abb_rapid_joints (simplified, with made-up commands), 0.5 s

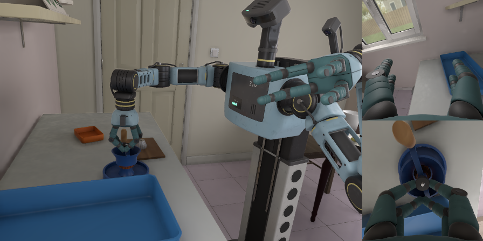R joints 88 16 -83 70 86 -95 -102, 544 -56 125, -1 0 -100, -91 41 1, 19, tips 18 -17 129, 19 17 130, -19 5 125, -19 -5 126. L joints 9 53 56 134 -111 88 -95, 413 440 423, 97 0 -22, -6 -96 -26, 112, tips 19 66 131, 19 -66 131, -19 -66 131, -19 66 131. Torso joints 698. Base. Camera 757 735 495, -44 -84 -31, -89 44 7
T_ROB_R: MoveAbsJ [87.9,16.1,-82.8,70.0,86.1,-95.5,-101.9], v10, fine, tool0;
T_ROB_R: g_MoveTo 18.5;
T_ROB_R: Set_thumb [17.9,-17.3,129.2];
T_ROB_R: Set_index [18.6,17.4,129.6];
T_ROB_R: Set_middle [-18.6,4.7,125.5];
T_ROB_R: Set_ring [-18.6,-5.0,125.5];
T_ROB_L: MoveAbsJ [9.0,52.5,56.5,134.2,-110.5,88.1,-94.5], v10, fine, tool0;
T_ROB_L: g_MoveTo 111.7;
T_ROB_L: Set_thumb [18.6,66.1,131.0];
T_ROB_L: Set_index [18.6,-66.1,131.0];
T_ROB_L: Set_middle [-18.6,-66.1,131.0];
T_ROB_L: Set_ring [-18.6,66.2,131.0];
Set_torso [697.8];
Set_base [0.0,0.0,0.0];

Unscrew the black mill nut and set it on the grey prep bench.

T_ROB_R: MoveAbsJ [87.1,18.3,-82.1,75.4,85.7,-96.0,-141.0], v50, fine, tool0;
T_ROB_R: g_MoveTo 28.5;
T_ROB_R: Set_thumb [18.0,-23.1,129.4];
T_ROB_R: Set_index [18.6,23.4,129.8];
T_ROB_R: Set_middle [-18.6,10.1,126.0];
T_ROB_R: Set_ring [-18.6,-10.0,126.2];
T_ROB_L: MoveAbsJ [9.0,52.5,56.5,134.2,-110.5,88.1,-94.6], v10, fine, tool0;
